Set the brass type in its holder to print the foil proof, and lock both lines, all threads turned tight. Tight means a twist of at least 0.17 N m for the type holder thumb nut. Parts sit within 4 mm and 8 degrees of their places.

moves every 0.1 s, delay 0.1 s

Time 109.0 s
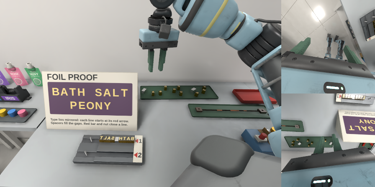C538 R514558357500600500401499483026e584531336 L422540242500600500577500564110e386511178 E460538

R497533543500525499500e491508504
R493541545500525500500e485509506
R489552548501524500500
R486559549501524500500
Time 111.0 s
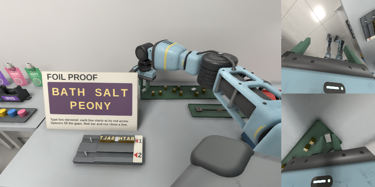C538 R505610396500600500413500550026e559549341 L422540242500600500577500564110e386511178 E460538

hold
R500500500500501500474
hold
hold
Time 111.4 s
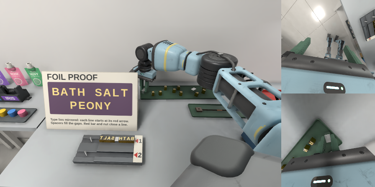C538 R505610396500600500414500550016e559549341 L422540242500600500577500564110e386511178 E460538

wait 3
R500496500
R500492500
R500485499
R502481497
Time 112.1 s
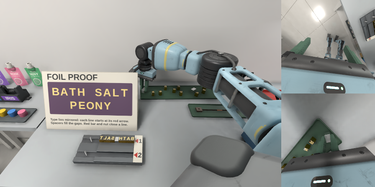C538 R505608396500600500414500550016e560548341 L422540242500600500577500564110e386511178 E460538

R509479489500503500500
R518480479500506500500
R526485468500509500500e549491493
R531491459499511500500e554494489
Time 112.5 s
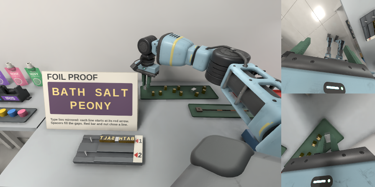C538 R509600391500600501416500554016e568545341 L422540242500600500577500564110e387511178 E460538

R532495452498513500500e553498486
R529498448498515500500e549501483
R524500444498517500500e543503482
R518500444499517500500e536500483
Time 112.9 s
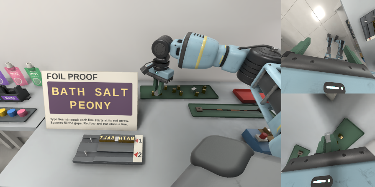C538 R524597369500600501430499572016e595544333 L422539242500600500577500564110e386511178 E460538

R510502445499517500500e525501486
R502501447498517500500
R494500448498517499500
R486501449498517499500
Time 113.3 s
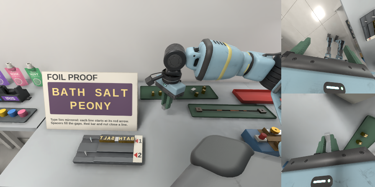C538 R527597348499600501448499585016e603545329 L422540242500600500577500564110e386511178 E460538

R478501451499517500500
R470501453499517500500
R462502454499517500500e457495520
R455503455499517500500e443493521
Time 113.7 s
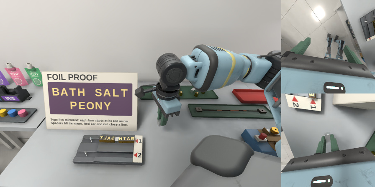C538 R516597324500600500474500597016e591544335 L422540242500600500577500564110e386511178 E460538

R450504458499516500500e434495519
R449506462499515500500e431500514
R458506471500512500500e442500507
R473503483500507500500
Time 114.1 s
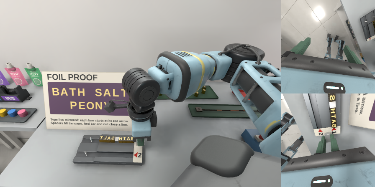C538 R498599308500600500495500600016e569542340 L422540242500600500577500564110e387511178 E460538

R487502493
hold
R499500500500501501500
hold
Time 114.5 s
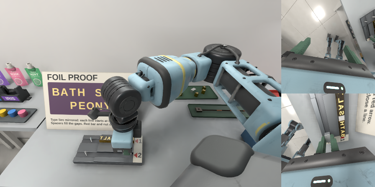C538 R490601304500600500501500600016e558543341 L422540242500600500577500564110e386511178 E460538

R500500500500500500500
R501503500
R502509500
R502512500
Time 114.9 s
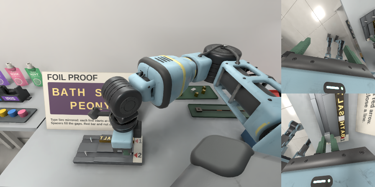C538 R490601304500600500502500600016e559543341 L422540242500600500577500564110e386511178 E460538

R501511500
R500509500
R500506501
R501505501
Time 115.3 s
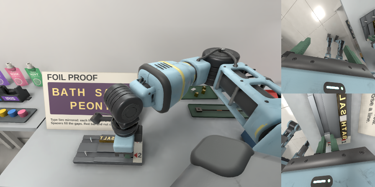C538 R491606304500600500502500600016e559546341 L422540242500600500577500564110e386511178 E460538

R502506501
R502506501
hold
hold
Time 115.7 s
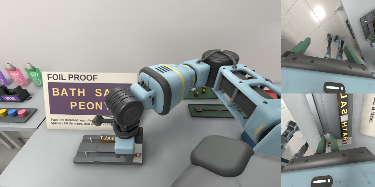C538 R491608304500600500502500600016e559547341 L422540242500600500577500564110e386511179 E460538

R501502501500500500510
hold
hold
hold
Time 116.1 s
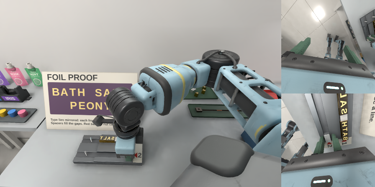C538 R492608304500600500502500600026e560547341 L422540242500600500577500564110e386511178 E460538

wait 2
R500496500500500500497
R500490500
R503483503500502500500
R508480508500506500500
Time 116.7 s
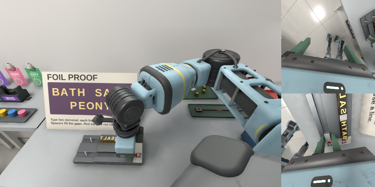C538 R492605304500600500502500600023e561545341 L422540242500600500577500564110e386511178 E460538

R520482520500515500500
R531487531500524500500e547494495
R539493538500530500500e556495490
R542498541500532500500
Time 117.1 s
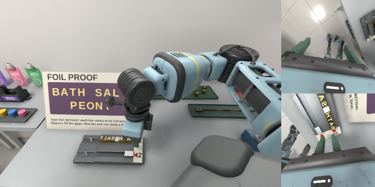C538 R502598314499600500529500596023e579542338 L422539242500600500577500564110e387511178 E460538

R543500543500533500500
R544501543499533499500
R544500544500533499500
R543500543500533499500
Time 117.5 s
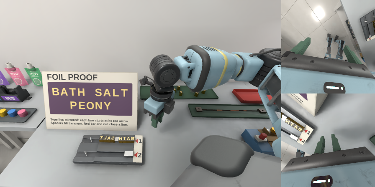C538 R521598333500600500571501570023e601545330 L422540242500600500577500564110e386511178 E460538

R543500543500533500500
R543500543500533500500
R544500543500533500500
R544501543500533499500
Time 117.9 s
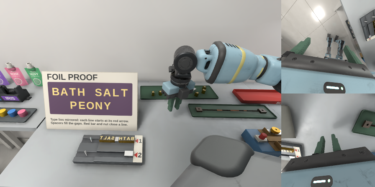C538 R539598352499600499596501527023e612546322 L422540242500600500577500564110e386511178 E460538

R543501543500533499500
R542502543501533500500
R543505543501533500500
R543507542500532499500
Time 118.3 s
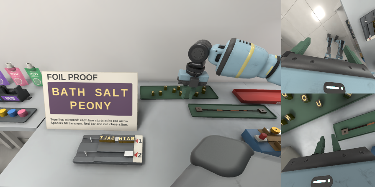C538 R556598368499600499598500482023e616546319 L422540242500600500577500564110e386511178 E460538

R540509540500530499500
R534510535501526500500
R522508524501518500500
R511505513501509499500
